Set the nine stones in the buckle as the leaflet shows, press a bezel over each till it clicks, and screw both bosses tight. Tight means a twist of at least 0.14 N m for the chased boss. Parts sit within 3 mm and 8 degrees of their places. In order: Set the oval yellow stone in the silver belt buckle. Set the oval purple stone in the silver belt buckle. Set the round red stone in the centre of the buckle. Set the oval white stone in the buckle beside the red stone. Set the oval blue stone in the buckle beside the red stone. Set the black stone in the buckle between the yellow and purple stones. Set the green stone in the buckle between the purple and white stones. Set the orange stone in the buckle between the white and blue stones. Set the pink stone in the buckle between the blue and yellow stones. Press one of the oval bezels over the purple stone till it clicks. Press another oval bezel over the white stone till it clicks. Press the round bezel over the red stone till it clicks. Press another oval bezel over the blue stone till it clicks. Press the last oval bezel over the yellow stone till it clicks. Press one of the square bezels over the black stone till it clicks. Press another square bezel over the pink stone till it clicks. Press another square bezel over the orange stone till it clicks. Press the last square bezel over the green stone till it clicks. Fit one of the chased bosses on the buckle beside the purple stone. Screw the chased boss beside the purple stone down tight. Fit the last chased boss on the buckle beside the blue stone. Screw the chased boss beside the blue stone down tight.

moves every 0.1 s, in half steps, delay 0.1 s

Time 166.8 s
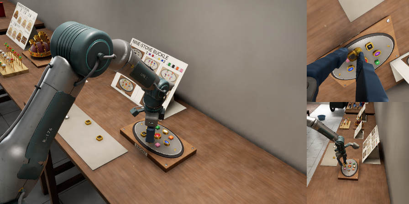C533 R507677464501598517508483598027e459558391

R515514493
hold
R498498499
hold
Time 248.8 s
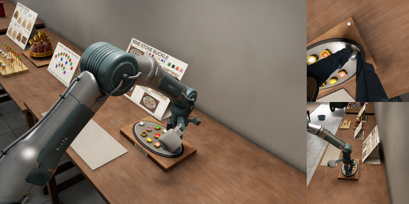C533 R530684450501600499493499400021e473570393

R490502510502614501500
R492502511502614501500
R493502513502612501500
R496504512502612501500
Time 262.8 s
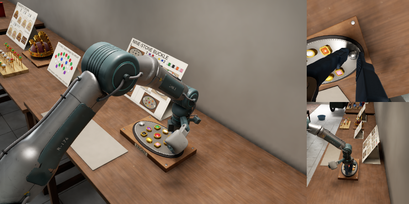C533 R530684450500600498516498401026e473570393

R503502507500446500490
R499500504498470499500
hold
hold
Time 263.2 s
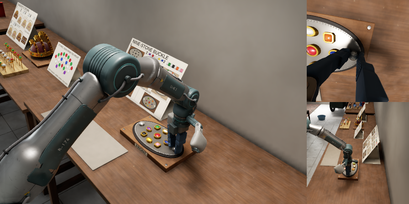C533 R532684451501600498556498417022e474571393

hold
R494502501500516500500
R493504500500534500500
R491504499500560500500
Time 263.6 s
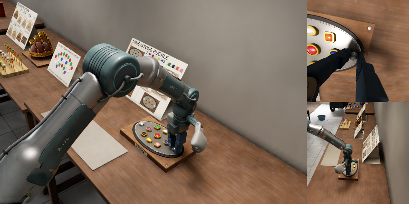C533 R532684451502600498556498417021e474571393

R488504499500584500500
R487504501500602500500
R486504502500610500500
R487504505500612500500
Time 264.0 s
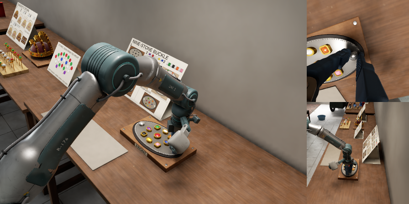C533 R530684450501600498502498400021e473570393

R488504506502612501500
R490504510502614501500
R492504511502614501500
R495504511502612501500
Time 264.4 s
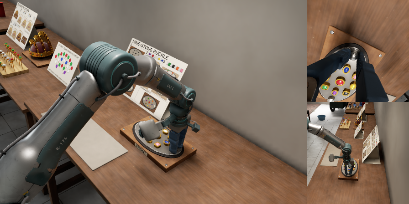C533 R528684451500600498429499429021e472570393

R496504512502612501500
R499504512502614501500
R502504511503614500500
R505504511503612500500
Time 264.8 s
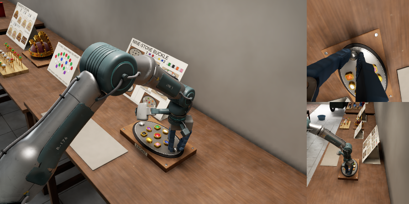C533 R527684453499600499400499502021e472571394

R506504509503612500500
R507504507503614500500
R509504504504614498500
R510504503502614497500
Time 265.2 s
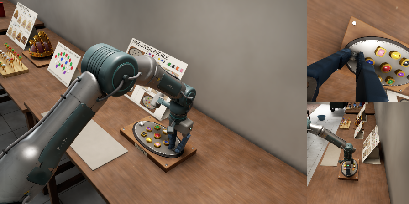C533 R528684455499600501433499574021e473572395

R510504500501612498500
R511504498501612498500
R511504495501614498500
R510504493501614498500
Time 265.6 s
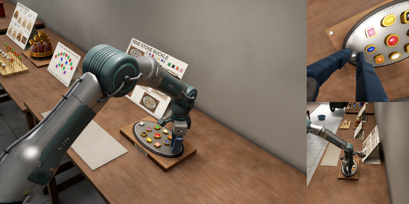C533 R530684456500600502497498600021e473572395

R507504490501614498500
R505504489501612498500
R504504488500612500500
R502504487498614499500
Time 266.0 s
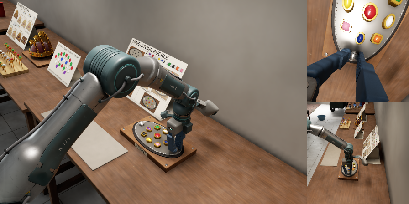C533 R532684455502600502577497564021e474572394

R499504487498614499500
R497504488498608499500
R497504488499600502500
R494504491499580502500
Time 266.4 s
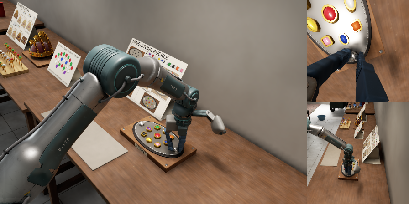C533 R533684453503600501600497499021e474571394

R495504494498558499500
R495504497498534499500
hold
hold
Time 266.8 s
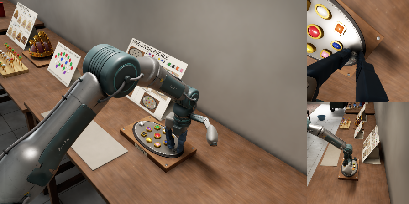C533 R533684452503600500586497449020e474571393

R496506499500502500510
R496506499500502500506
hold
R496500499
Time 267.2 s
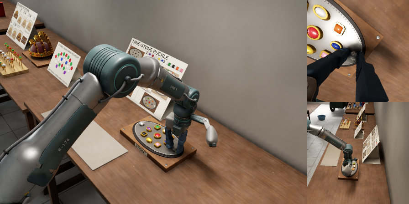C533 R533685452502600499585498448030e474571394

R496498499500500500500
R498492499498486499500
R502486501500468497500
R502480504500442497500
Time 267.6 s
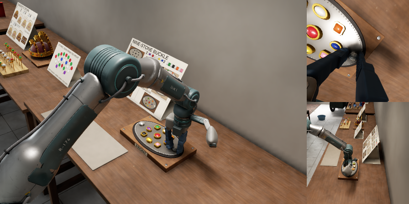C533 R533685452502600499586498449026e474571394

R501482508500418497500
R499488512501402496500
R498492513501392496503
R495494511501388496500
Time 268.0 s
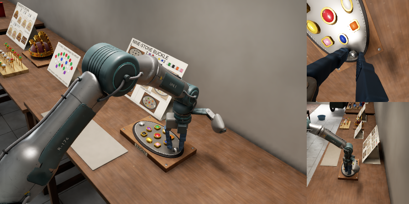C533 R533682453504600500600496494026e473570393

R492496511503388495500
R489498509505388496500
R487498508504388498500
R487498505504388498500
